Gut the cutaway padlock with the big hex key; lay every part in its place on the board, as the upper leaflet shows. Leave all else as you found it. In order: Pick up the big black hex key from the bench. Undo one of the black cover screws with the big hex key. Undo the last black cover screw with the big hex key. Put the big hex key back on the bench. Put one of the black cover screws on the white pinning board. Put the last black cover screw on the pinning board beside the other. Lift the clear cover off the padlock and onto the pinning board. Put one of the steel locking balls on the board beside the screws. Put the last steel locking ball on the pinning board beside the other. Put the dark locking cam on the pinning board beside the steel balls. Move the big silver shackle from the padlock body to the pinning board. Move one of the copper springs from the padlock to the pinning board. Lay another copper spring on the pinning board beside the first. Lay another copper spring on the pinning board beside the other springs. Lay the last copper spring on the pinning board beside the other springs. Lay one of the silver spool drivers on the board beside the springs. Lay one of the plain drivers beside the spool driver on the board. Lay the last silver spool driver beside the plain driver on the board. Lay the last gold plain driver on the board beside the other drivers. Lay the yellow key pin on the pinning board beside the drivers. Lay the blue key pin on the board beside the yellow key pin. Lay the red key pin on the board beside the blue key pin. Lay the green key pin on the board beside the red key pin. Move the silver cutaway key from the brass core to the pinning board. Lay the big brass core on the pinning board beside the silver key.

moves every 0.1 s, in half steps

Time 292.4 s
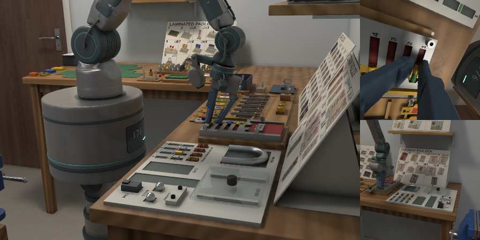C516 R520593558477597508408476532013e484452575

R509494497
R511496496498500494500
R513500496495500485500
R511502496492502477500
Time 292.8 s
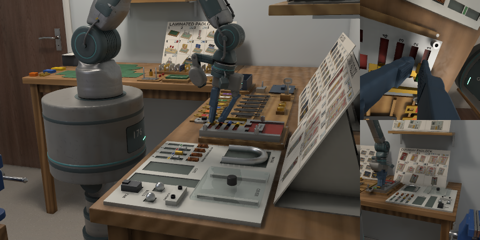C516 R522592557485599506407483532013e483451575

R508502497492502475500
R508502497492500477500
R506502498495500485500
R504502499
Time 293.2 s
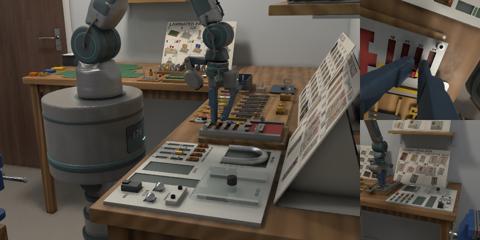C516 R524592556498600502406497533013e478448577

hold
hold
hold
R496502501498500501512
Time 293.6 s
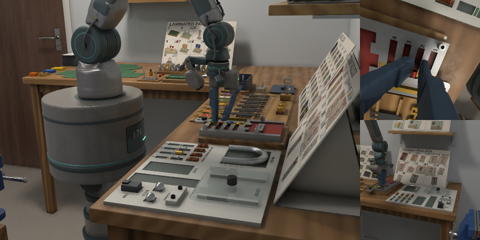C516 R525592556498600501406497533013e478448577

R498500501
R498494501500506500500
R498488505504536505500
R496486512506568511500
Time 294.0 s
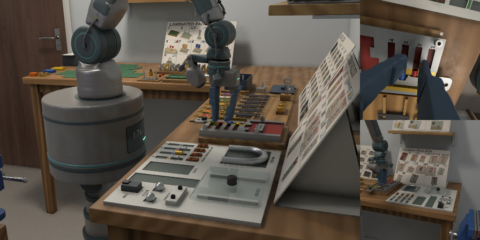C516 R525591557495600503414494550025e478448577

R498490514507592510500
R500496514507604507500
R501498513507608504500
R504498512508610503500
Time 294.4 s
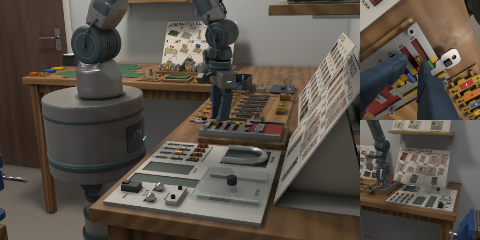C516 R525591559496599512475487596025e478448576

R504498512508610501500
R502500511508600499500
R500498506506562498500
R499498502
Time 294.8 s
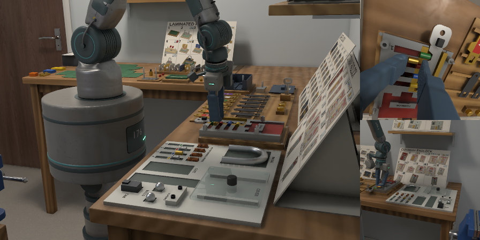C516 R526591561505598517533483593025e476447575

R499498503500502500500
hold
hold
R496508501
